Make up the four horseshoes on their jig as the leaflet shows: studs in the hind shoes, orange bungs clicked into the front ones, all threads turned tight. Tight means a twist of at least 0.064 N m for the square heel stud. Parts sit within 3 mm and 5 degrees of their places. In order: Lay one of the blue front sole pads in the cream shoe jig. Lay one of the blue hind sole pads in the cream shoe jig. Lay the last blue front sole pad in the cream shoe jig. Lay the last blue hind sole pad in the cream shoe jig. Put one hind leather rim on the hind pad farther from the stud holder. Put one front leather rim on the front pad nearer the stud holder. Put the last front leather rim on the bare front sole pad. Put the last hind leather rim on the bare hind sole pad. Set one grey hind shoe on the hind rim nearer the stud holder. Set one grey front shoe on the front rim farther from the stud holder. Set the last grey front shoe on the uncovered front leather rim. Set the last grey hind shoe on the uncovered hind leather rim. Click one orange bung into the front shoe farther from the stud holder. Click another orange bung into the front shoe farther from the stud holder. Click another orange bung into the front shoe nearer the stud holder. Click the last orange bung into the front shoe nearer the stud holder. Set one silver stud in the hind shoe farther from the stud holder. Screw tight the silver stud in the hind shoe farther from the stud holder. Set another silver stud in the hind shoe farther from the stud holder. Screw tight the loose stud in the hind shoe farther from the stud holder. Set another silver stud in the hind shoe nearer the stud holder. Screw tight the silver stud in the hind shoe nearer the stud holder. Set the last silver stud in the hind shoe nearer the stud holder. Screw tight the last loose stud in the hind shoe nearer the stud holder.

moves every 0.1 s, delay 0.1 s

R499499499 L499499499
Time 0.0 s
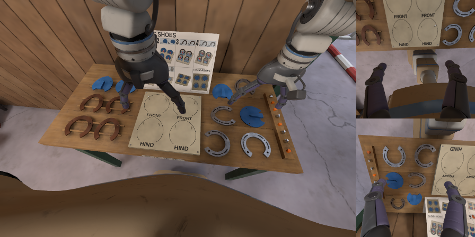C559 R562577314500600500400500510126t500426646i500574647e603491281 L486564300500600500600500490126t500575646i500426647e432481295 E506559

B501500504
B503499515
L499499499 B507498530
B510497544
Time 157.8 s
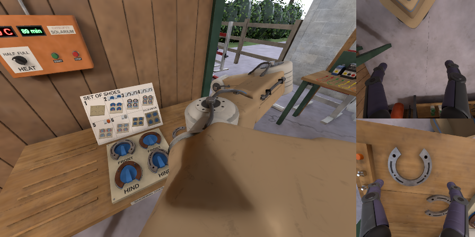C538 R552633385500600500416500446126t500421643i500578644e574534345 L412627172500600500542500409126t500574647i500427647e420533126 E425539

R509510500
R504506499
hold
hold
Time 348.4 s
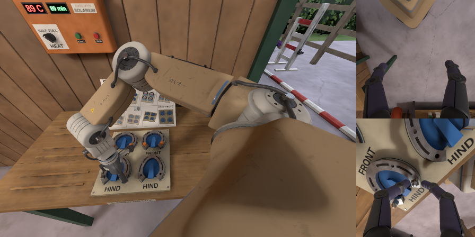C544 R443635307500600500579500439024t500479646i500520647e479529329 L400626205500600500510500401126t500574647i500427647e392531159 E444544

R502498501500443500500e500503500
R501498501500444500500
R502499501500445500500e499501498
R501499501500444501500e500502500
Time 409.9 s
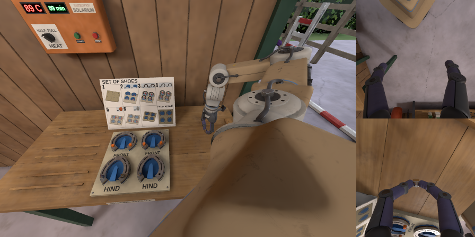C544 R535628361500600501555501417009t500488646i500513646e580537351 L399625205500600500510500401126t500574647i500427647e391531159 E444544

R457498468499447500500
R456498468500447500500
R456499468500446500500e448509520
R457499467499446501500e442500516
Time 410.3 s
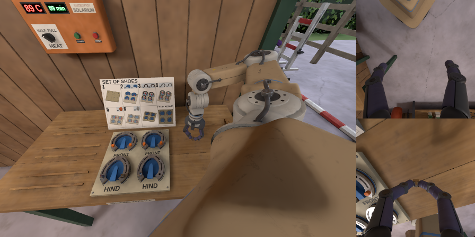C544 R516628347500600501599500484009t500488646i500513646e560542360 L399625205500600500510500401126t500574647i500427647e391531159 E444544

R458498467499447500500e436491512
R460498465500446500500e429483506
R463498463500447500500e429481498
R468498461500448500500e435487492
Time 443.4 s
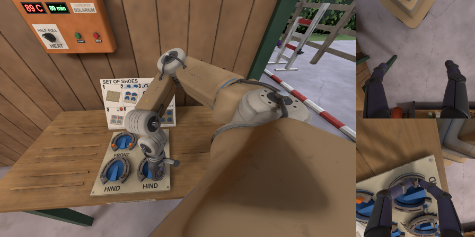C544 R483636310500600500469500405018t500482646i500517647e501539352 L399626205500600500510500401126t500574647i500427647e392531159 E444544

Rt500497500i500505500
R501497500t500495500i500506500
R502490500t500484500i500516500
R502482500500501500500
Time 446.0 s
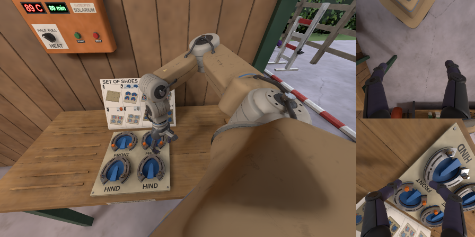C544 R485625337500600500433500426059t500462646i500538647e525531361 L399626205500600500510500401126t500574647i500427647e392530159 E444544

hold
hold
hold
hold
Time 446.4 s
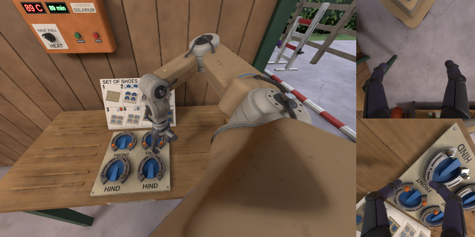C544 R485625337500600500433500426059t500462646i500538647e525531361 L399626205500600500510500401126t500574647i500427647e392530159 E444544

done
